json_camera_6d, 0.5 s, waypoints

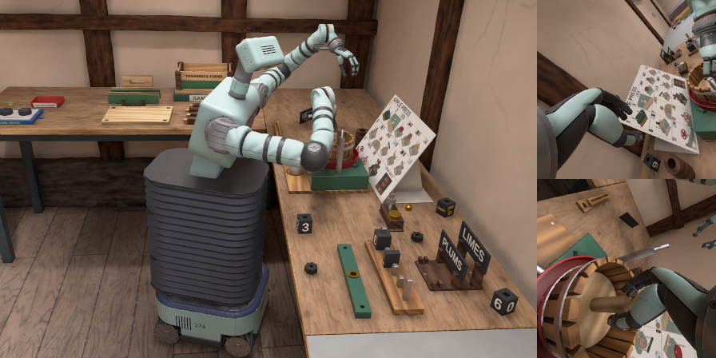R 245 -165 1919, 29 88 39, 19 -45 87, 43, tips 12 10 105, 18 66 105, 4 66 105. L 328 -429 2074, 20 95 23, -65 -4 76, 32, tips 13 -17 105, 18 -62 106, 3 -62 105. Base. Camera 1689, 3 -88 -47
{"right": {"position": [0.245, -0.165, 1.919], "rotation": [-0.939, 0.179, 0.293, 0.188, -0.447, 0.875], "gripper": 0.043, "thumb": [0.012, 0.010, 0.105], "index": [0.018, 0.066, 0.105], "middle": [0.004, 0.066, 0.105]}, "left": {"position": [0.328, -0.429, 2.074], "rotation": [-0.729, 0.302, -0.614, -0.653, -0.039, 0.756], "gripper": 0.032, "thumb": [0.013, -0.017, 0.105], "index": [0.018, -0.062, 0.106], "middle": [0.003, -0.062, 0.105]}, "base": [0.000, 0.000, 0.000]}

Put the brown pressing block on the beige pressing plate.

{"right": {"position": [0.246, -0.202, 1.893], "rotation": [-0.938, 0.172, 0.300, 0.197, -0.448, 0.872], "gripper": 0.044, "thumb": [0.012, 0.011, 0.105], "index": [0.018, 0.067, 0.105], "middle": [0.004, 0.067, 0.105]}, "left": {"position": [0.330, -0.427, 2.076], "rotation": [-0.726, 0.303, -0.617, -0.657, -0.042, 0.753], "gripper": 0.068, "thumb": [0.013, 0.003, 0.105], "index": [0.018, -0.082, 0.106], "middle": [0.003, -0.081, 0.105]}, "base": [0.000, 0.000, -0.001]}
